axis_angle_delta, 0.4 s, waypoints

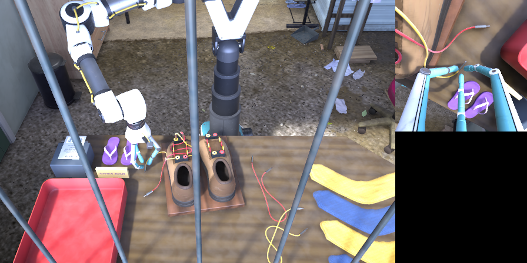R 468 -407 829, 0 0 -100, -3 -100 0, 16, tips 0 -15 199, 12 7 199, -12 7 200. Base. Camera 1298 -305 1835, -69 8 -72, 14 99 -2

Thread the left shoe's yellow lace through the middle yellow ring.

position: 0.0 -0.1 -2.0; rotation: 0.04 0.03 1.00 1.0; gripper: 1.6; thumb: 0.0 0.0 0.0; index: 0.0 0.0 0.0; middle: -0.1 0.0 0.0
base: 0.0 0.0 0.0
